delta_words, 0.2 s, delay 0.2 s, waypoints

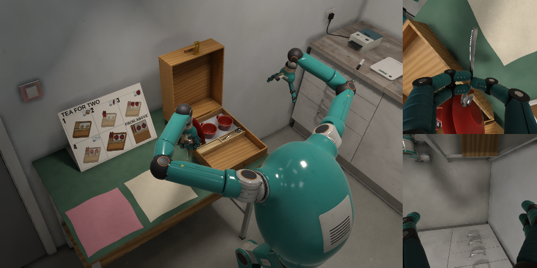R 480 1238 1596, -8 99 9, -60 -12 79, 126, tips 0 -91 135, 12 89 136, -12 90 136. L 9 1323 1243, 12 99 3, -99 12 5, 0, tips 0 10 129, 12 -7 130, -12 -7 130. Base. Camera 1446, 4 70 71, 100 -5 0

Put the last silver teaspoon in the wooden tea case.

R left 1t500499500i500500500m500500500 L right 70 up 20 away 40 tipaway 2 cw 25 tipleft 7 open 1t500498498i500503499m500500499 B500500500
